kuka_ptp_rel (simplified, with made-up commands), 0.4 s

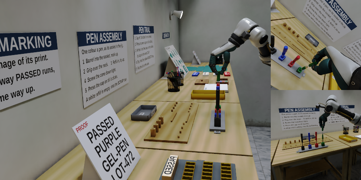R joints -1 20 122 -13 -97 51, 385 -388 203, 3 -6 -100, 63 -77 6, 6, tips 15 36 124, 23 57 125, 7 56 125, -10 43 56, -22 42 51. Torso joints 457. Base. Camera 1478 355 394, -62 -76 -20, -77 64 -5

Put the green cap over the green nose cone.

PTP_REL {A1 -0.25, A2 -1.33, A3 -2.34, A4 -1.37, A5 1.80, A6 -0.68}
GRIP(0.0)
